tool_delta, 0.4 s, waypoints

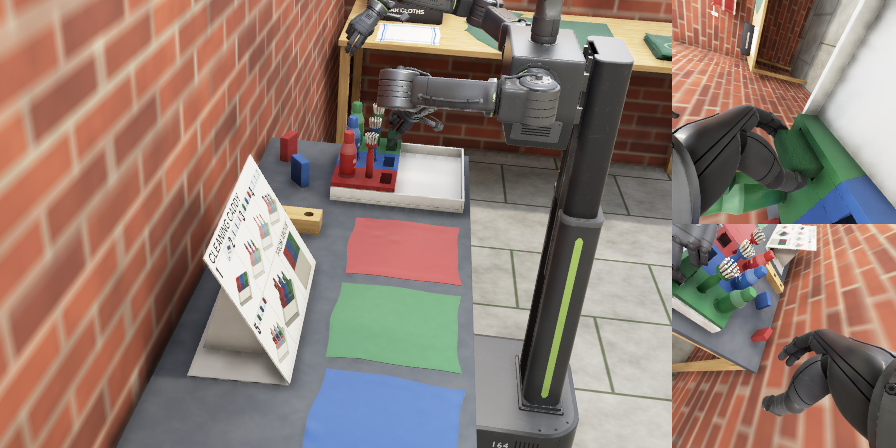R 88 724 2297, -38 91 19, -46 0 -89, 50, tips 12 8 104, 20 70 106, 6 71 105, -8 34 55, -18 32 50. L 204 914 2094, -49 87 7, -11 1 -99, 57, tips 13 -6 105, 20 -76 106, 5 -76 106, -9 -36 47, -18 -35 42. Base. Camera 996, 2 50 87, 100 -4 0

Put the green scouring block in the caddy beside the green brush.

R500500500500500500501t500499500i500500500m500501501r500500500l500500500 L501500502500500501486t500492499i500504500m500504500r500500500l500500500 B500500500
